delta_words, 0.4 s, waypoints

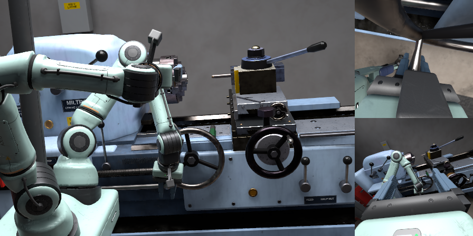R -66 201 1137, 12 7 99, 99 9 -12, 94. L -97 683 1487, -13 92 36, 98 17 -8, 28. Camera 1510, -2 27 96, 100 9 0

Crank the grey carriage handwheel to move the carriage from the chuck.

R left 1 L up 111 near 5 tipaway 0 close 4
